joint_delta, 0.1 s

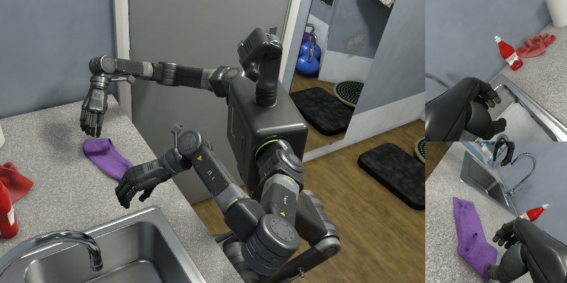R joints 66 49 -43 91 105 -75 -51, 522 -196 987, 17 21 -96, 14 96 24, 45, tips 15 17 124, 21 77 125, 4 77 125, -13 77 121, -28 79 109. L joints 124 63 -96 136 64 -82 78, 435 216 1079, 25 1 -97, -97 -5 -25, 29, tips 15 -25 124, 21 -69 125, 4 -69 125, -13 -70 121, -28 -72 110. Torso joints 251. Base. Camera 483 992 1920, -23 -74 -64, -97 23 9

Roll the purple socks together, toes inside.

R492499498497499503504499t500500500i500500500m500500500l500500500 L500500500500500500500501t500500500i500500500m500500500r500500500l500500500 B500500500
